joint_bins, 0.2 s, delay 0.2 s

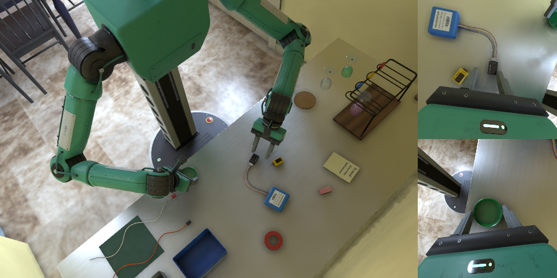R joints 7 44 -22 118 -105 91 -69, 397 -221 22, -18 50 -85, 95 31 -1, 69. L joints 39 33 -58 109 -122 71 -14, 524 40 44, 14 -49 -86, -96 -28 1, 45. Torso joints 768. Camera 865 -349 1107, -43 23 -87, 64 76 -11

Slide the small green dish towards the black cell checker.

139 119 120 122 123 131 133 152 128 128 128 128 128 128 128 104 128
